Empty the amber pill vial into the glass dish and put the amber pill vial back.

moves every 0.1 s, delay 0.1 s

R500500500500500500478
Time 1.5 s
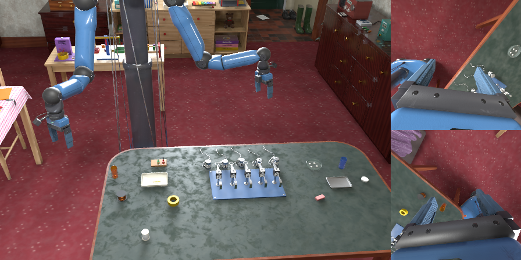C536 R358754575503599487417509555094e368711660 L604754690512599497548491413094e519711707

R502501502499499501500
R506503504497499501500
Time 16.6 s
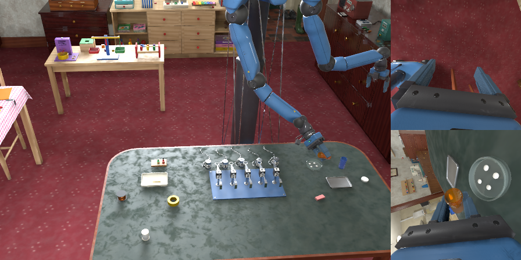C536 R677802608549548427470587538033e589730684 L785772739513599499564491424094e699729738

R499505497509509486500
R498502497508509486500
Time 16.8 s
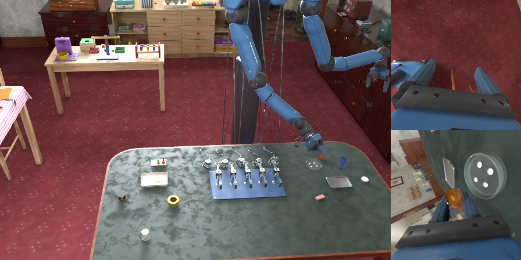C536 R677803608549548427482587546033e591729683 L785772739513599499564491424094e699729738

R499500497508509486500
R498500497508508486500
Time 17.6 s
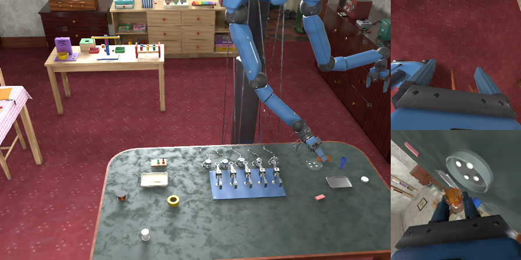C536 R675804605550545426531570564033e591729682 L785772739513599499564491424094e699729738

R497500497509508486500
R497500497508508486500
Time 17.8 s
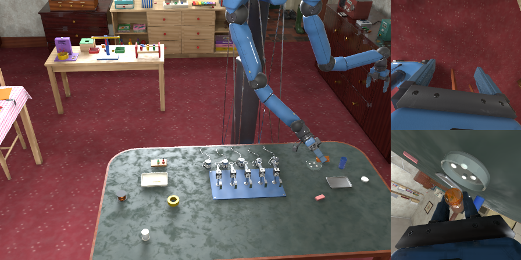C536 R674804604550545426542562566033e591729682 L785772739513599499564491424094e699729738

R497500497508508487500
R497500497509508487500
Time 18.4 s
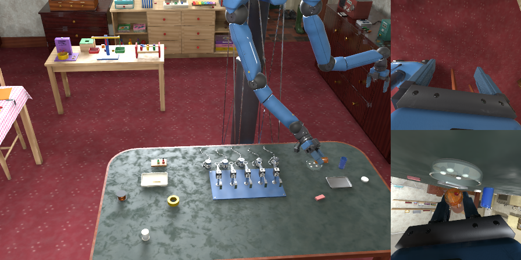C536 R672804602550543425570531565033e590729681 L785772739513599499564491424094e699729738

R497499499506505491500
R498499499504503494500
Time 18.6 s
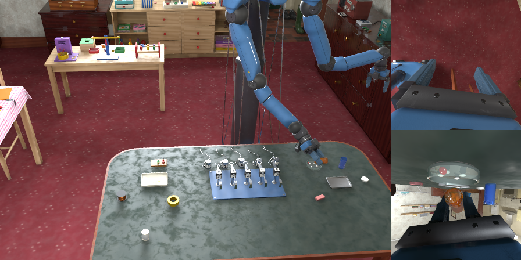C536 R672804602550543425575521563033e590729681 L785772739513599499564491424094e699729738

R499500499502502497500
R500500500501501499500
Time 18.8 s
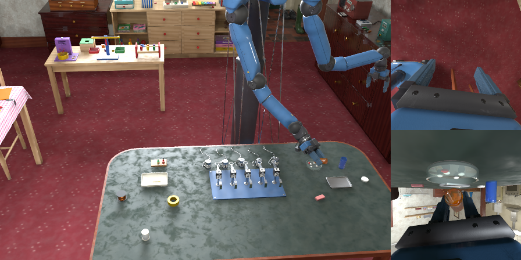C536 R671804602550543425577517561033e589729681 L785772739513599499564491424094e699729738

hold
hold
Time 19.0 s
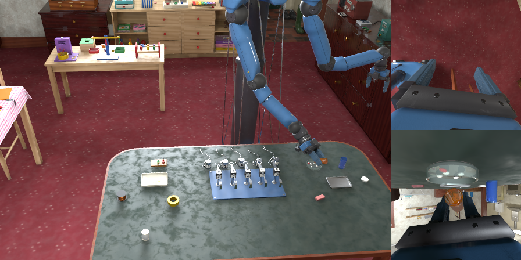C536 R671804602550543425578516561033e590729681 L785772739513599499564491424094e699729738

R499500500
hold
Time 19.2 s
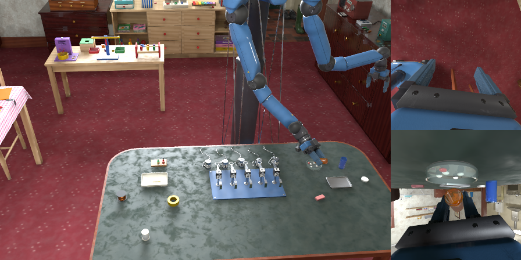C536 R671804602550543425577516561033e589729681 L785772739513599499564491424094e699729738

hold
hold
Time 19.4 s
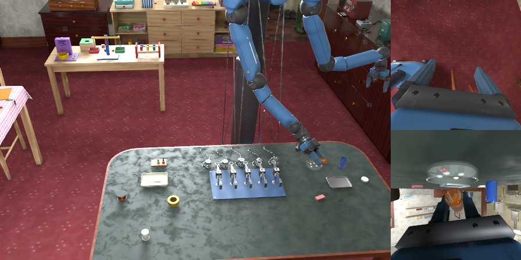C536 R671804602550543425577516561033e589729681 L785772739513599499564491424094e699729738

hold
hold
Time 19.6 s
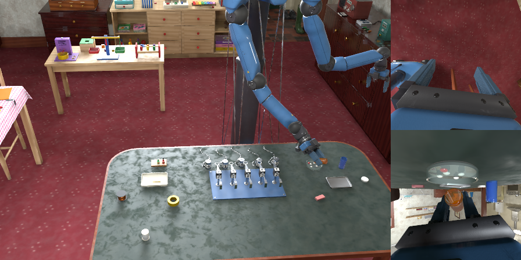C536 R671804602550543425577516561033e589729681 L785772739513599499564491424094e699729738

hold
R500498500499499501500
R500496500498498504500
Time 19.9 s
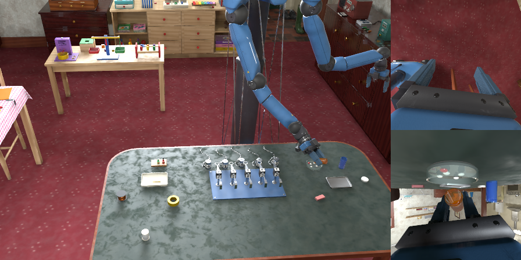C536 R671804602550543425577516561033e589729681 L785772739513599499564491424094e699729738

R500494500495496507500
R500491501493494510500
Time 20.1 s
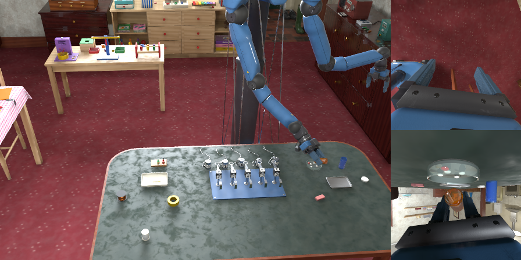C536 R671803602550544425576519562033e589730682 L785772739513599499564491424094e699729738

R500489501492493512500
R500488500491492514500
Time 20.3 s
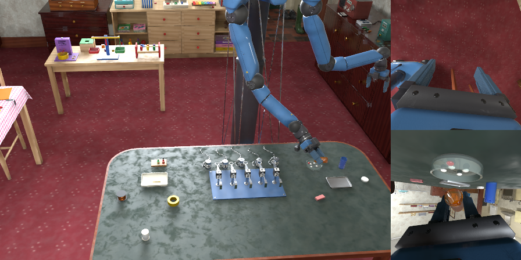C536 R671802602550543425571528564033e587731683 L785772739513599499564491424094e699729738

R499487500490492514500
R499487500491492514500
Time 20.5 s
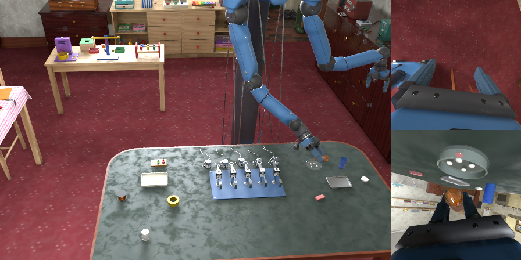C536 R671799602550544425564539566033e585731684 L785772739513599499564491424094e699729738

R498489500491491514500
R496488499490491514500
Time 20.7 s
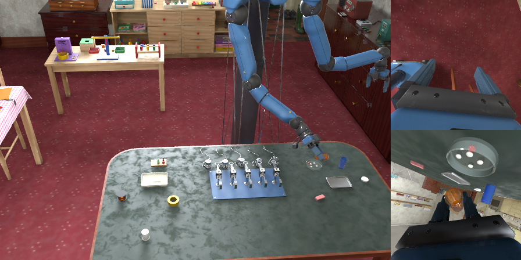C536 R671796602550544425555550567033e583732685 L785772739513599499564491424094e699729738

R493489500490492514500
R492489500491492514500
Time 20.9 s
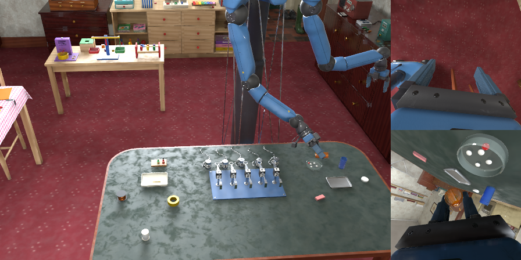C536 R670794602550544426545560566033e581733686 L785772739513599499564491424094e699729738

R490490499491491514500
R488490499491491514500
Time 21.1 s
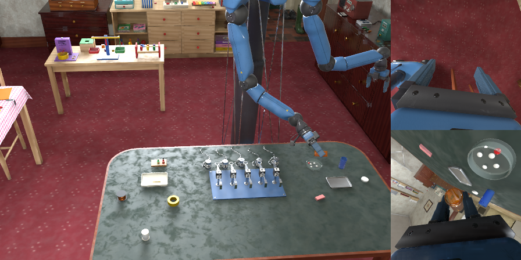C536 R668792602550545426534569564033e579734688 L785772739513599499564491424094e699729738

R486491499491491515500
R485491498492491515500
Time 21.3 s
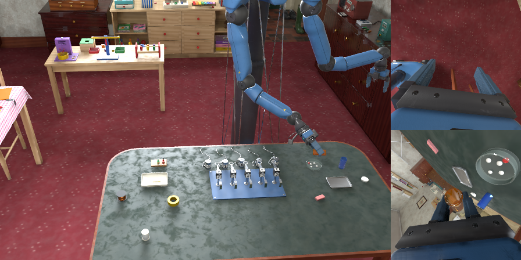C536 R666790602550545426521576561033e576735689 L785772739513599499564491424094e699729738

R485492498492491515500
R485492498491492515500
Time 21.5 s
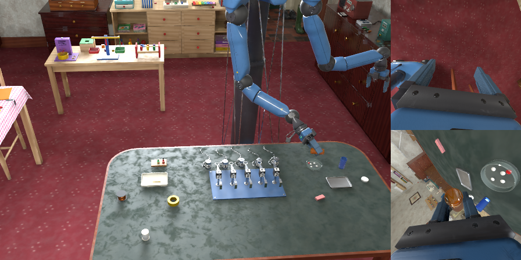C536 R663788602550547427508581558033e573735691 L785772739513599499564491424094e699729738

R485493499492492515500
R485493499492492515500
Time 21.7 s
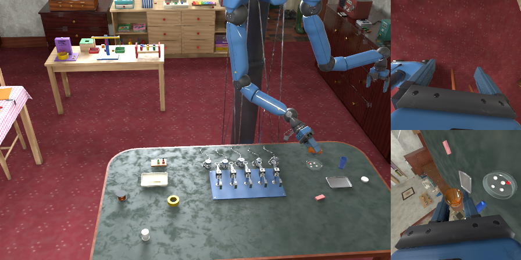C536 R659786601549548427495585553033e571736692 L785772739513599499564491424094e699729738

R485493498492492515500
R485493498493492515500
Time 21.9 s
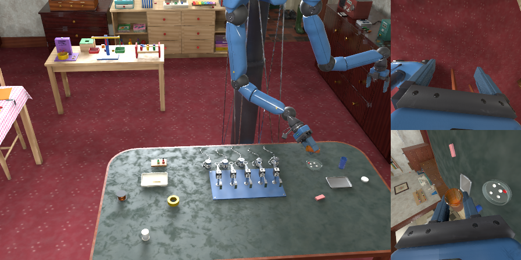C536 R656785601548549428482586547033e568736694 L785772739513599499564491424094e699729738

R484494499493492515500
R483494498493492516500
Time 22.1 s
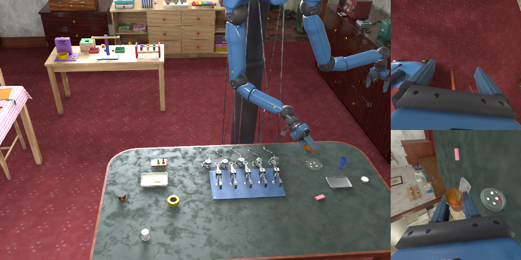C536 R653783601547551428469586541033e567737695 L785772739513599499564491424094e699729738

R483495498493492516500
R484495498494493516500
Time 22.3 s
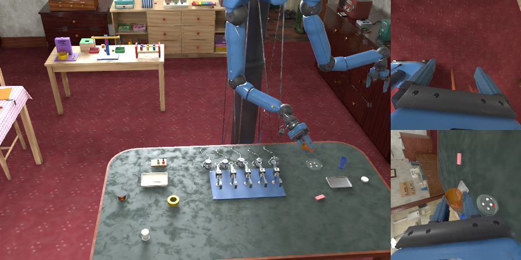C536 R649782600545553428457583534033e565737696 L785772739513599499564491424094e699729738

R484495498494493516500
R483495498494493516500
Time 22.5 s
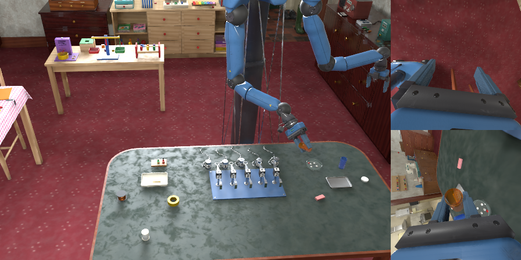C536 R645781600543555428445579528033e563737697 L785772739513599499564491424094e699729738

R482496499494493516500
R482496498494493516500
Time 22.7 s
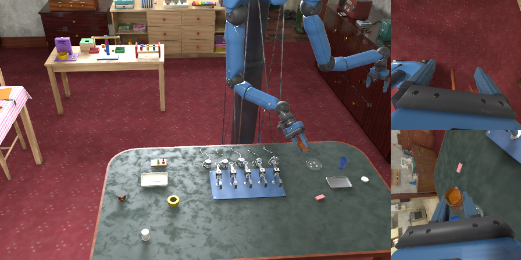C536 R642780600540557428434572521033e562737698 L785772739513599499564491424094e699729738

R482496498494494516500
R482497498494494517500
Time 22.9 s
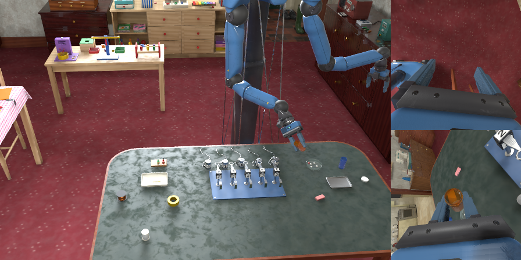C536 R638779599537559428425564514033e561737699 L785772739513599499564491424094e699729738

R482497498494494517500
R481497498494495517500
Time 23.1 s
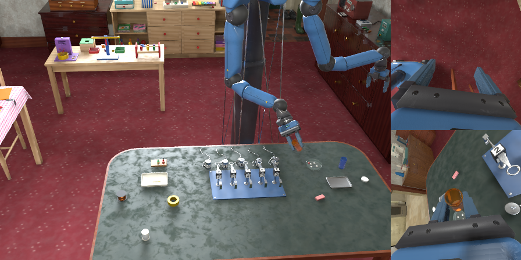C536 R634778599533560427416555507033e560737700 L785772739513599499564491424094e699729738

R481498498495495517500
R481499498495495517500
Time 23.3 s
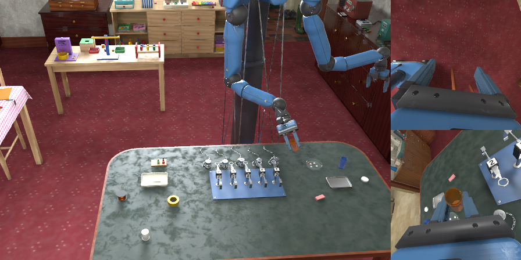C536 R630778599528560425410543502033e559737701 L785772739513599499564491424094e699729738

R481498497495495517500
R481498497495496517500
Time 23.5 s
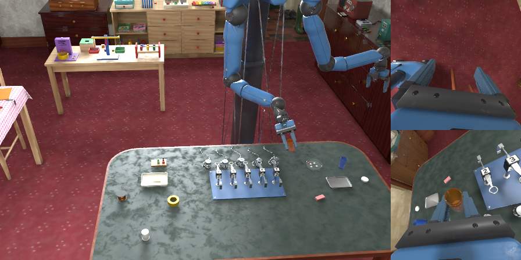C536 R625777598523561424405531496033e559737702 L785772739513599499564491424094e699729738

R482499498495496516500
R484499498496497514500
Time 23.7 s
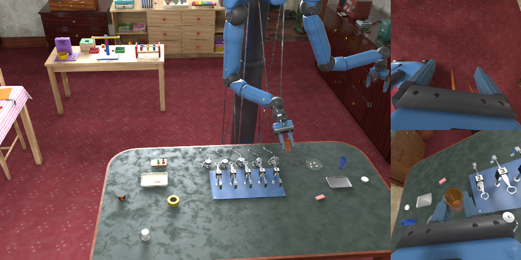C536 R621777598517561423402518492033e558737703 L785772739513599499564491424094e699729738

R488499499497498511500
R493499499498499507500
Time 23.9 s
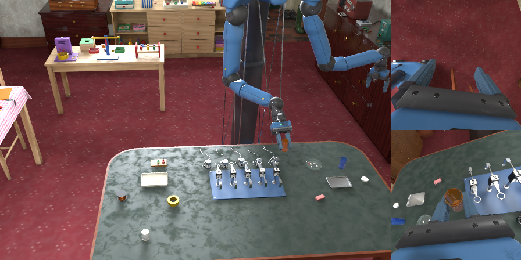C536 R618777597513560421401507489033e557737704 L785772739513599499564491424094e699729738

hold
R499500500
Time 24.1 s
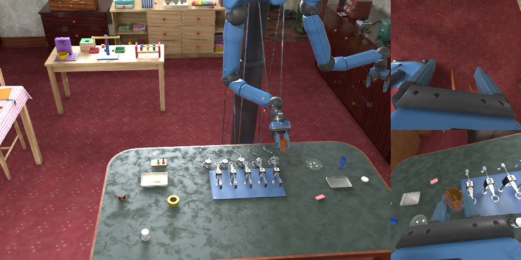C536 R616777597510560420401501488033e557737704 L785772739513599499564491424094e699729738

R500500500500500500500
R500500500
hold
B500498500
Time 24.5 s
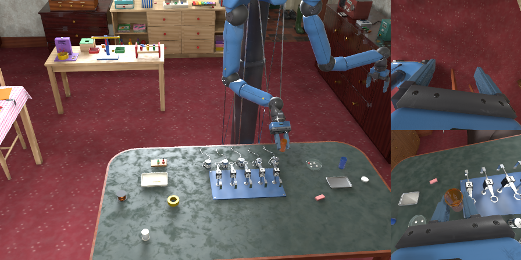C536 R616777597510560420401500488033e557737704 L785772739513599499564491424094e699729738

B499493499
B498488498
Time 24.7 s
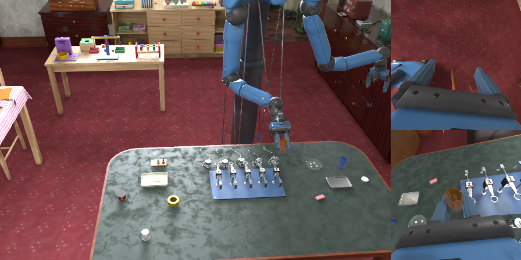C536 R616777597510560420401500488033e557737704 L785772739513599499564491424094e699729738

B497484497
B497479497
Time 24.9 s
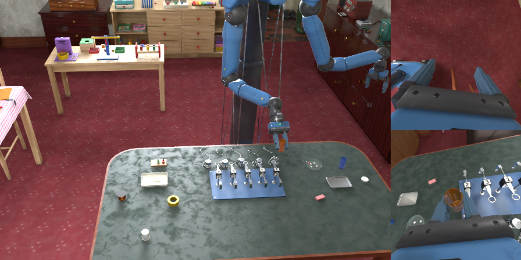C536 R613777597509560420401500488033e554737703 L783772738513599499564491424094e697729737

B496474496
B495470495
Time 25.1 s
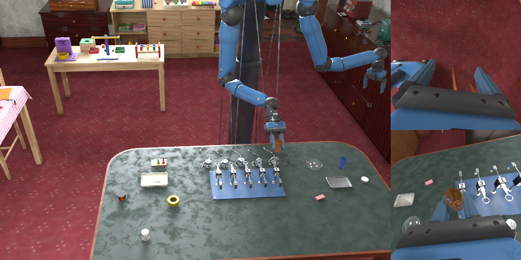C536 R608777596509560420401500489033e550737703 L779772737513599499564491424094e692729736

B494467494
B494463494
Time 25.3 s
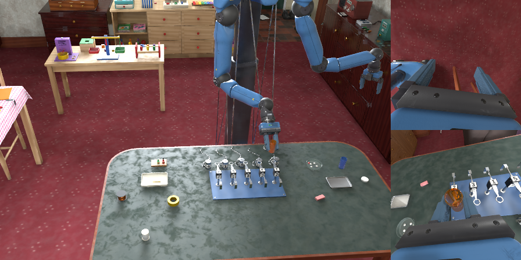C536 R600777595508560420401500490033e543737702 L772772734513599499563491423094e686729734

B493459494
B493455493
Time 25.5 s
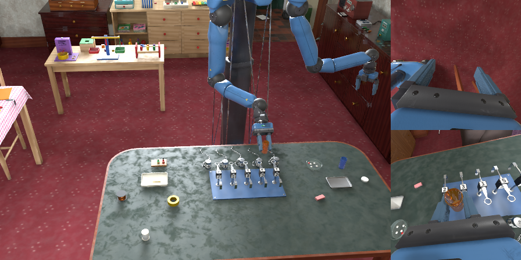C536 R591777593508560420400500491033e535737701 L764772731513599499563491423094e678729732

B492452492
B492449491
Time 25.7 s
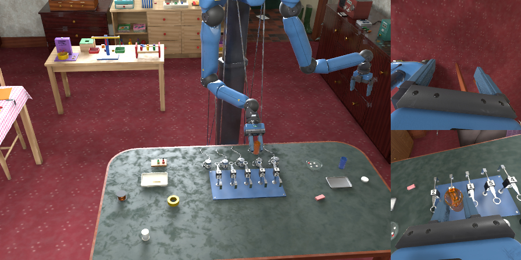C536 R579777592507560420400500492033e524737700 L754772728513599499562491422094e668729730

B491446491
B491444491
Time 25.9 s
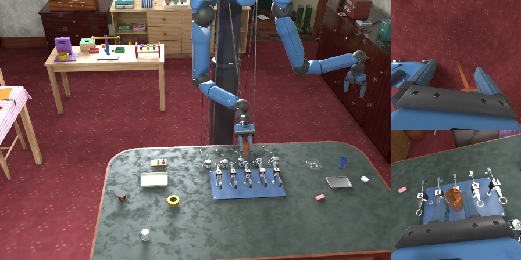C536 R566777590506560420400500493033e513737699 L743772724513599498561491421094e656729727

B490442491
B490441491
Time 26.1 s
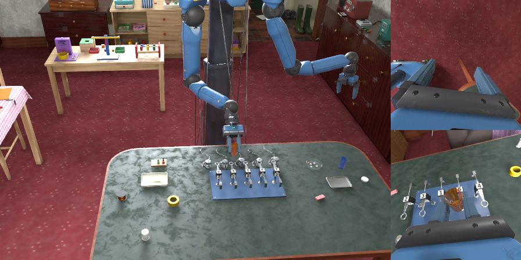C536 R552777588505560420400500494033e500737698 L730772719513599498560491420094e644729724

B490440490
B490439490
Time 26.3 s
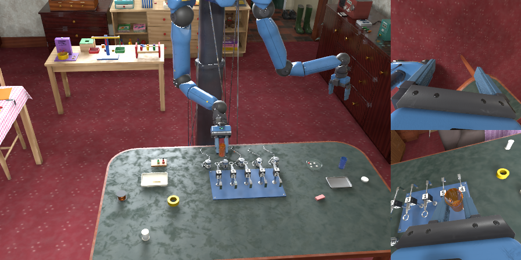C536 R536777587504560420400500496033e486737698 L716772716513599498558491419094e631729721

B490438490
B490438490
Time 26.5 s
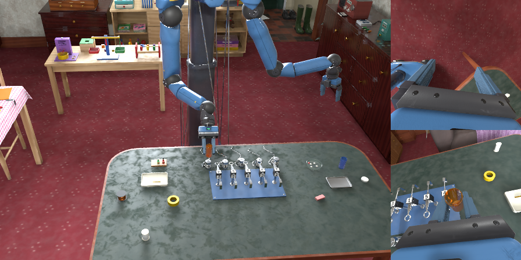C536 R521777586502560420400500497033e472737697 L703772711513599498557491418094e617729718

B490438490
B490439490
